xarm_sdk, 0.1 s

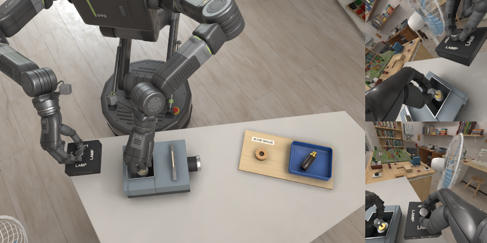R 665 62 190, 11 52 -85, 99 -13 6, 17, tips 15 29 124, 24 61 125, 6 60 125, -10 43 56, -22 42 51. L 639 224 133, 0 0 -100, -99 17 0, 10, tips 15 -34 125, 24 -58 126, 6 -60 126, -10 -40 66, -21 -39 59. Camera 969 454 1067, -45 -12 -88, -17 98 -4
right.set_servo_cartesian([664.9, 61.7, 189.8, 176.2, -31.9, 84.7])
right.set_gripper_position(149)
right.move_thumb(14.5, 28.9, 123.7)
right.move_index(23.7, 60.8, 125.3)
right.move_middle(6.4, 60.5, 125.4)
right.move_ring(-10.4, 43.0, 55.8)
right.move_little(-21.9, 41.5, 50.7)
left.set_servo_cartesian([639.1, 223.6, 133.5, 179.9, -0.1, -99.6])
left.set_gripper_position(92)
left.move_thumb(15.1, -33.8, 124.5)
left.move_index(23.9, -58.5, 125.8)
left.move_middle(6.1, -60.0, 125.6)
left.move_ring(-9.9, -40.3, 65.8)
left.move_little(-21.2, -38.8, 59.5)

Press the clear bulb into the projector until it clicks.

right.set_servo_cartesian([664.8, 61.7, 190.1, 176.2, -31.9, 84.7])
right.set_gripper_position(18)
right.move_thumb(17.0, 44.0, 118.8)
right.move_index(22.2, 51.0, 121.7)
right.move_middle(6.8, 56.4, 124.2)
right.move_ring(-10.6, 43.4, 55.6)
right.move_little(-21.5, 41.5, 50.7)
left.set_servo_cartesian([639.0, 224.0, 122.2, 179.8, -0.1, -99.6])
left.set_gripper_position(16)
left.move_thumb(15.1, -38.7, 124.5)
left.move_index(23.9, -52.6, 125.8)
left.move_middle(6.0, -55.0, 125.6)
left.move_ring(-10.0, -40.4, 65.8)
left.move_little(-20.9, -38.9, 59.5)
